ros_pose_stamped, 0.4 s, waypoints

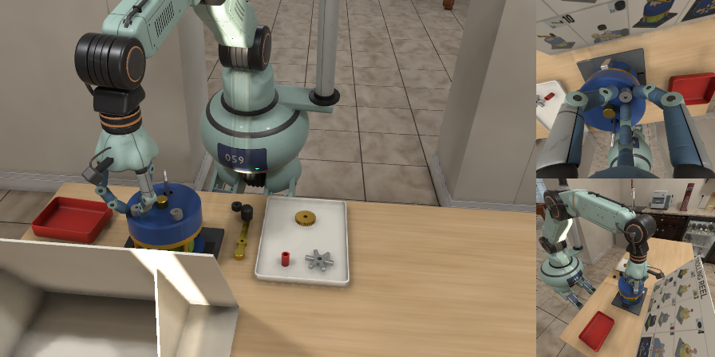R 598 -25 152, 0 -1 -100, -57 -82 1, 25, tips 0 -21 146, 18 10 147, -18 11 147. Base. Camera 1197 334 661, -80 -18 -57, -22 98 0
pose: {position: {x: 0.5981, y: -0.0247, z: 0.1517}, orientation: {x: 0.954, y: -0.300, z: 0.001, w: 0.005}}
gripper: {position: 0.0253}
thumb: {thumb_x: 0.0000, thumb_y: -0.0206, thumb_z: 0.1463}
index: {index_x: 0.0180, index_y: 0.0099, index_z: 0.1466}
middle: {middle_x: -0.0178, middle_y: 0.0106, middle_z: 0.1468}
base: {forward: 0.0000, left: 0.0000, turn_left: 0.000}

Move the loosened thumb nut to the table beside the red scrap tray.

pose: {position: {x: 0.5979, y: -0.0238, z: 0.1481}, orientation: {x: 0.781, y: -0.624, z: 0.002, w: 0.005}}
gripper: {position: 0.0254}
thumb: {thumb_x: 0.0000, thumb_y: -0.0207, thumb_z: 0.1463}
index: {index_x: 0.0183, index_y: 0.0096, index_z: 0.1465}
middle: {middle_x: -0.0174, middle_y: 0.0103, middle_z: 0.1469}
